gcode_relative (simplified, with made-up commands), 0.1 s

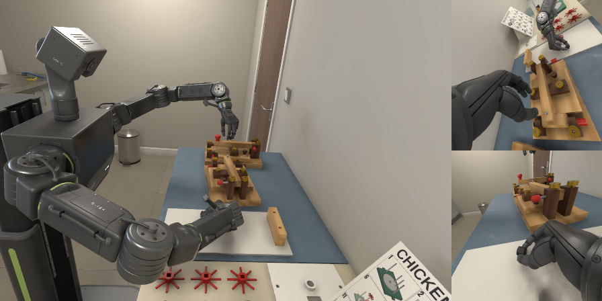R 465 21 887, -61 34 -71, 48 88 0, 6, tips 13 26 104, 14 51 105, 5 38 53, -8 35 47, -18 35 43. L 544 331 1072, 0 0 -100, -50 87 0, 30, tips 13 -18 104, 20 -60 105, 5 -61 106, -8 -34 56, -18 -32 50. Base. Camera 443 -716 1469, 9 91 -41, 99 -6 10

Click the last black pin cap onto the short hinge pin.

T1 G91 G1 X0.0 Y0.0 Z0.0 A0.0 B0.0 C0.0 S0.0
T1 M100 (thumb) 1.1 0.5 -0.1
T1 M100 (ring) 0.0 0.9 0.2
T2 G91 G1 X0.0 Y0.0 Z0.0 A0.0 B0.0 C0.0 S30.8
